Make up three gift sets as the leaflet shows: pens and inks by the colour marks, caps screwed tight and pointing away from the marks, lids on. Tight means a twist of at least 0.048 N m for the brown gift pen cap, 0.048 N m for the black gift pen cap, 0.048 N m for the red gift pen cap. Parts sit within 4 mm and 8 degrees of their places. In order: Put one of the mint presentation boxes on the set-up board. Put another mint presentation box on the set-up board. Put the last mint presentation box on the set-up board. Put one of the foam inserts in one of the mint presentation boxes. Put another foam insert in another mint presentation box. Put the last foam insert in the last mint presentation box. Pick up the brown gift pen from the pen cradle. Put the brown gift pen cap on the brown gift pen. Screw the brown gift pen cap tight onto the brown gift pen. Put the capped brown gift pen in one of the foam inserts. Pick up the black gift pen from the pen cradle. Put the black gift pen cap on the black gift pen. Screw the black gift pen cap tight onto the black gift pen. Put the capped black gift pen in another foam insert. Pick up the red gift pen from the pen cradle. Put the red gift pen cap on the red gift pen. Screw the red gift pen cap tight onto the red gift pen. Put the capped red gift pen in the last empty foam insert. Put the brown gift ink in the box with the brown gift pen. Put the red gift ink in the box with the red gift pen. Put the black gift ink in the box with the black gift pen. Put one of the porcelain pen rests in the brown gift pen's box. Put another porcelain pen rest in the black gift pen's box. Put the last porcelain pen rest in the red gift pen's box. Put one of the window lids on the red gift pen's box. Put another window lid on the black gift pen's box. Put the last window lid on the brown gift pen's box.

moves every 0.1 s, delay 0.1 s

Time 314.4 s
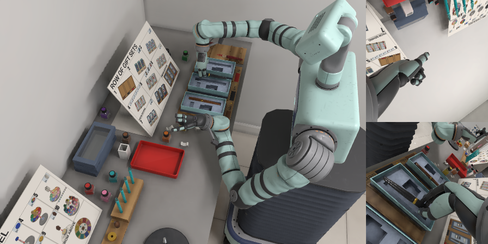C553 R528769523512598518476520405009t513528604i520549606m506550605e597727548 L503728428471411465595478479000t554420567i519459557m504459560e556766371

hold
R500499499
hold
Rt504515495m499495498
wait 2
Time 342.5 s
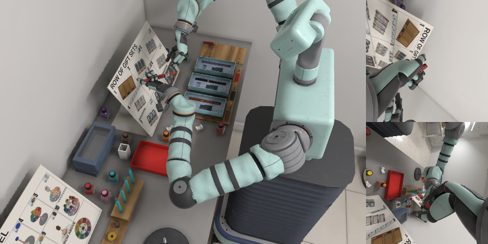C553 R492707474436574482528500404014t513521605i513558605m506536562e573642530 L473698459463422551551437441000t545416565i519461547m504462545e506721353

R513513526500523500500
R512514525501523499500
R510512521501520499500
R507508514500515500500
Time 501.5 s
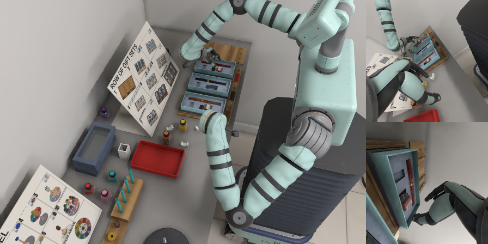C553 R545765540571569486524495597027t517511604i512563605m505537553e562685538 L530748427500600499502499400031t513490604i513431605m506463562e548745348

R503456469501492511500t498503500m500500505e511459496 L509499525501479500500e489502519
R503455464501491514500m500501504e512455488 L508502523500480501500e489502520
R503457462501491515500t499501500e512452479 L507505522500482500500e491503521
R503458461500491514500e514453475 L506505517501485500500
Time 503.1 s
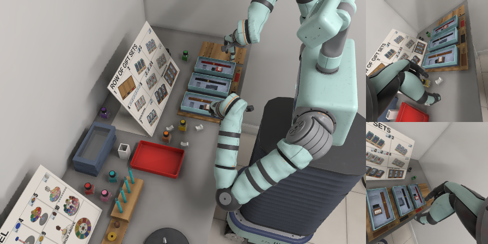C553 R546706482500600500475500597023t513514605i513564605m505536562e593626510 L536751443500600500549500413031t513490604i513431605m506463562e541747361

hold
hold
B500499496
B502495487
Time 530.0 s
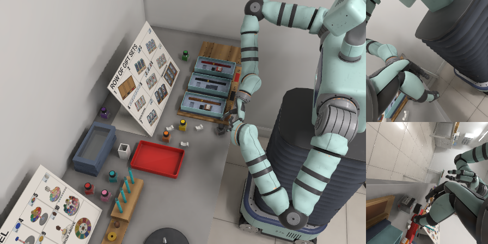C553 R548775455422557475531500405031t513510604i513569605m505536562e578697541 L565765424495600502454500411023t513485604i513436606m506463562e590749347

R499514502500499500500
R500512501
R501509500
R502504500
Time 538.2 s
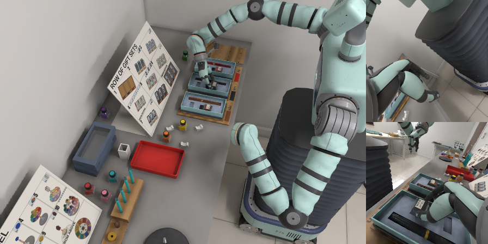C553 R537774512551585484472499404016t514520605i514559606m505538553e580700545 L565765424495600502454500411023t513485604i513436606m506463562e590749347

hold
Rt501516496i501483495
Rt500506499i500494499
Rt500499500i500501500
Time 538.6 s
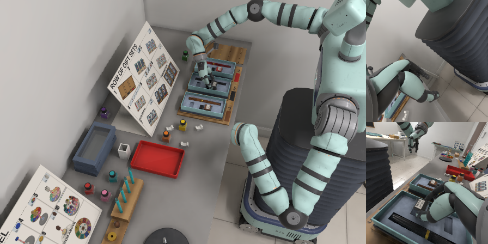C553 R537774512552584484472499404016t514519605i513559606m505538553e580700545 L565765424495600502454500411023t513485604i513436606m506463562e590749347

Rt500499500
Rt500499500i501502500
Rt501498500i501502500
Rt501496500i501504500
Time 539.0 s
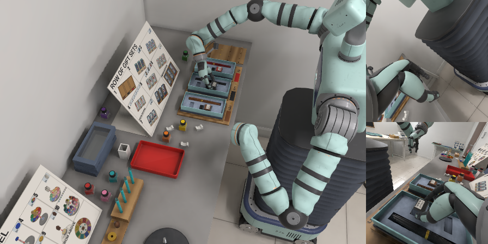C553 R537774512552584484472499404019t513517605i513561606m505538553e580700545 L565765424495600502454500411023t513485604i513436606m506463562e590749347

Rt500496500i500502500m500499503
Rt499498500
hold
hold
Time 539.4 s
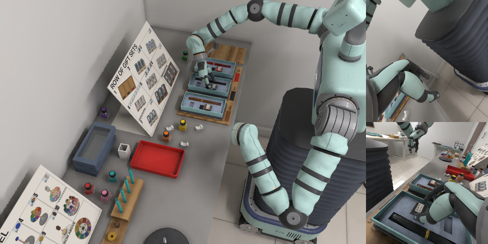C553 R537774512552584484472499404024t514514605i514564606m505537555e580700545 L565765424495600502454500411023t513485604i513436606m506463562e590749347

hold
R502497500 L495496503500498500500t500497500i500503500
R502493500i499501500 L488492507500495500500t500496499i501504499
R502485500i499500500m500500502 L477489512500491500500t500490498i501511498m500500499
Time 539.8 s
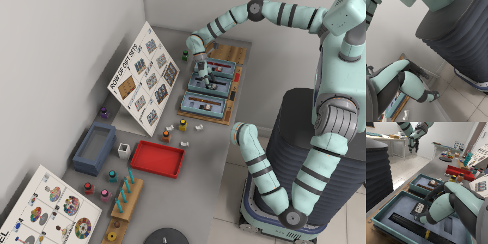C553 R537773512552584484472499404024t513514605i514564606m505537556e580699545 L563764425496600502456500410021t513484605i513438605m506463562e587748348

R503477500500500501500m500500504 L466488517500487500500t500499500i500501500m500500501e473498517
R509471497501501504500m500500505 L459490520500484500500t500494499i500506499m500501500e471500523
R518467492502502507500m500500504 L456493522500483499500t499502501i499497501m500500501e472500526
R529468487504502512500t499501500 L454495523500482500500t500497500i500504500e474501529
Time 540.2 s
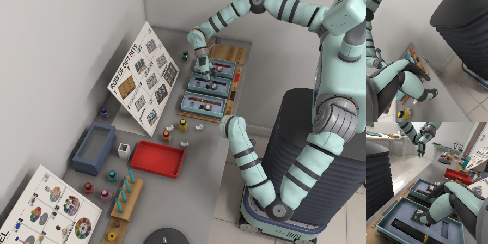C553 R539764510548587485471499404023t513514605i513564606m505536560e585685552 L547760432497600501476500403012t513478604i513444604m506463562e575747357

R538472482506502516500e530447521 L454498523500482501500t500503501i500497501e478502531
R543477479506503518500m500500501e532451516 L455502523500482500500e481503532
R544481478506503519500 L454505523500482500500e483504534
R541488479507503518500 L454509523500482501500t500501500
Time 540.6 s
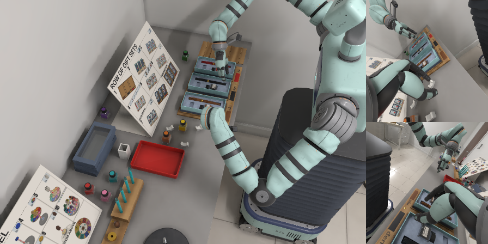C553 R555753502524597492467500406023t512515605i513564606m505536562e599663559 L527761443499600499502499400015t513480604i513442605m506463562e566748371

R537493482506503516500 L454511522500482501500
R528495486504501512500 L454514522501483501500
R518497491503501507500 L456516521501483501500
R509499496501500503500 L461519520500484501500
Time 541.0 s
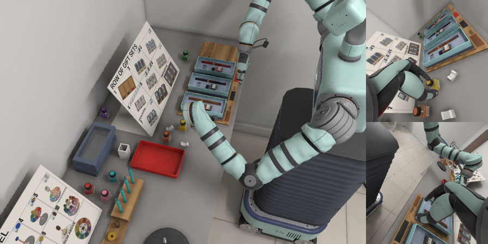C553 R568751495502600499464500407023t512515605i513564606m505536562e604652556 L507767453501600500527500404016t513481604i513441605m506463562e560747385

R503499499500500501500 L466519517500487502500
L476515512500490502500
L486510508500493502500
L494505503
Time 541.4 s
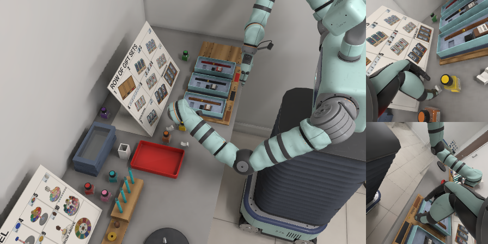C553 R569751495500600500463500407023t512515605i513564606m505536562e604652556 L493775459501600499544499410016t513481604i513441605m506463562e557746394

hold
hold
hold
hold
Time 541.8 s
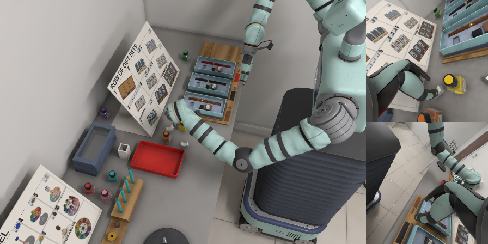C553 R569751495500600500463500407023t512515605i513564606m505536562e604652556 L492776460500600500545500411016t513481604i513441605m506463562e558746395

hold
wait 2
L501503498
L500509498
L501514499
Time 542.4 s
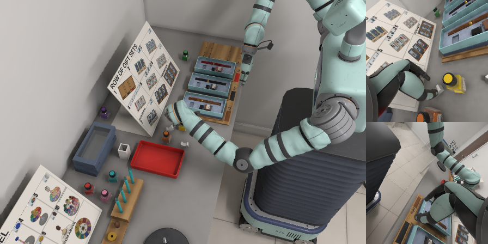C553 R569751495500600500463500407023t512515605i513564606m505536562e604652556 L492777459500600500545500411016t513481604i513441605m506463562e558747395

L501517499501500500500e505507506
L501513499
L501507500500500500500
hold
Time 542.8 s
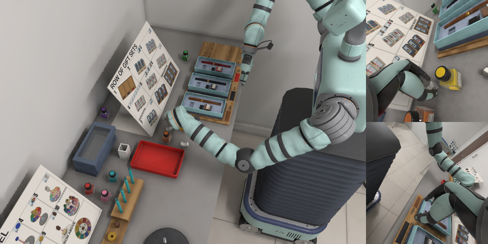C553 R569751495500600500463500407023t512515605i513564606m505536562e604652556 L492784459500600500545500411016t513481604i513441605m506463562e560749396

L502499499
Lt500497500i500503500
Lt500495500i500505500
Li500505500
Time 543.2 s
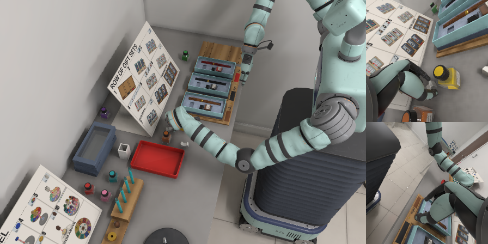C553 R569751495500600500463500407023t512515605i513564606m505536562e604652556 L492784459500600500545500411014t513479604i513442606m506463562e560749396

Lt500496500i500505500
Lt500496500i500506500
Li500506500
Li500501500
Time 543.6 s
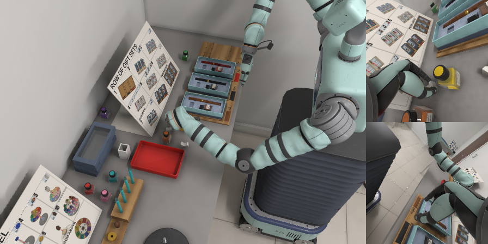C553 R569751495500600500463500407023t512515605i513564606m505536562e604652556 L492784459500600500545500411007t513475604i513448606m506463562e560749396

Lt500496499i501505498
Lt501491497i502509496m500500497
Lt501488496i502513495
hold
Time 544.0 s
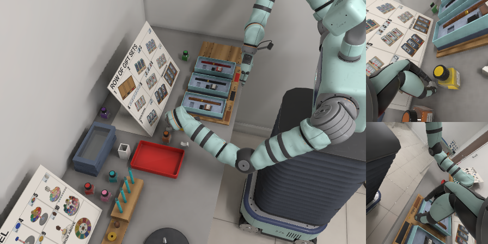C553 R569751495500600500463500407023t512515605i513564606m505536562e604652556 L492784459500600500545500411005t513474604i514450605m506463561e560749396

Lm500500497
hold
Lm500500497
hold
L501498500m500500497
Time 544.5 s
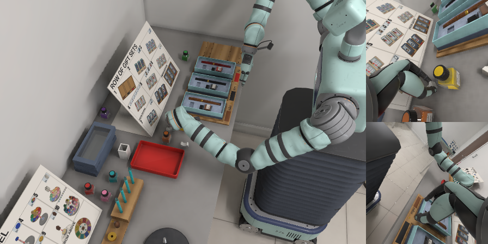C553 R569751495500600500463500407023t512515605i513564606m505536562e604652556 L492784459500600500545500411005t513474604i513450605m506463557e560749396

L501495500
L501491500
L502484501m500500498
L503478503500498500500
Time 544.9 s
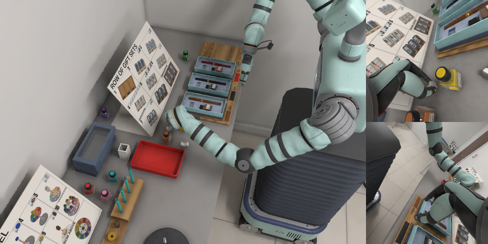C553 R569751495500600500463500407023t512515605i513564606m505536562e604652556 L492782459500600500545500411005t513474604i513450605m506463555e560749396

L507472508500493500500
L512468515500488500500
L517469522500483500500
L520473526500479500500
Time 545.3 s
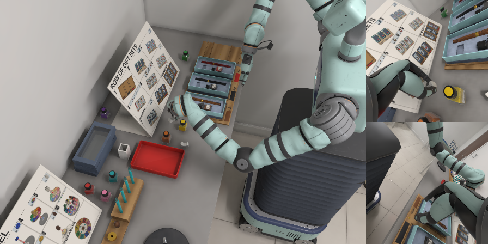C553 R569751495500600500463500407023t512515605i513564606m505536562e604652556 L497769465500600500560500420005t513474604i513450605m506463553e559748397

L522479527500477500500
L522485528500477499500
L521492528500477499500
L521499527500478500500
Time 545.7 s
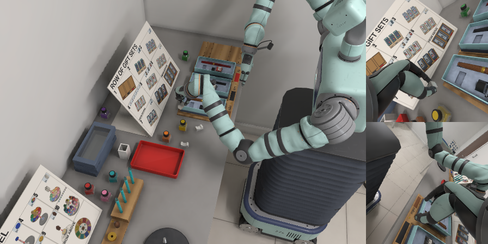C553 R569751495500600500463500407023t512515605i513564606m505536562e604652556 L505763476500600500582500442005t513474604i513450605m506463553e560749405

L520505525500479501500e505500521
L518510522500481501500e499495514
L513510515500486500500e498496510
L508508508501492500500e499498506
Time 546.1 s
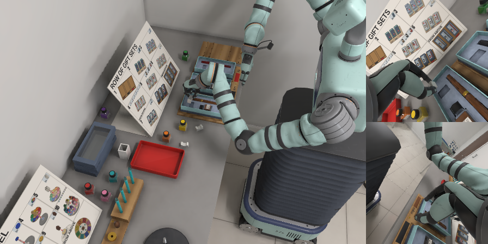C553 R569751495500600500463500407023t512515605i513564606m505536562e604652556 L513767487500600500596500471005t513474604i513450605m506463553e562749416

L504504503e500499502
L502500500500499500500e500498501
hold
hold
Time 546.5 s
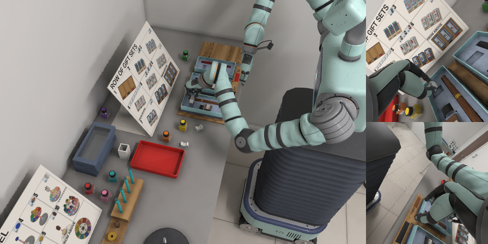C553 R569751495500600500463500407023t512515605i513564606m505536562e604652556 L514768488500600500597500474005t513474604i513450605m506463553e563749416

L501501499500500502500
L501504499499500504500e496498494
L501506499498501506500e494496492
L501506499498501507500e495497493
